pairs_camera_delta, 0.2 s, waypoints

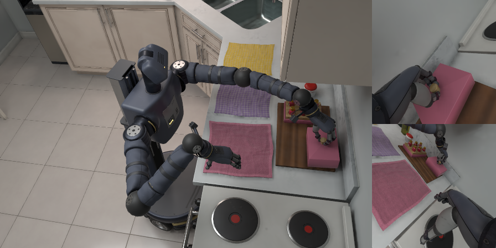R 144 159 1300, 11 63 77, 98 -20 3, 96, tips 15 -12 123, 21 106 124, 4 106 125, -13 107 122, -28 104 102. L 590 71 1409, 24 70 67, -73 -33 60, 10, tips 15 -35 123, 24 -61 125, 6 -58 124, -10 -41 57, -21 -41 52. Base. Camera 2196, -11 -63 -77

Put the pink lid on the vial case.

R: position x=+0 y=+0 z=+0 | L: position x=-1 y=-4 z=-3 rotation rx=-0.1 ry=+0.0 rz=+0.0 grip=-10 thumb thumb_x=+1 thumb_y=-17 thumb_z=-6 index index_x=-2 index_y=+12 index_z=-4 middle middle_x=+0 middle_y=+8 middle_z=-4 ring ring_x=+0 ring_y=+0 ring_z=+0 little little_x=+0 little_y=+0 little_z=+0
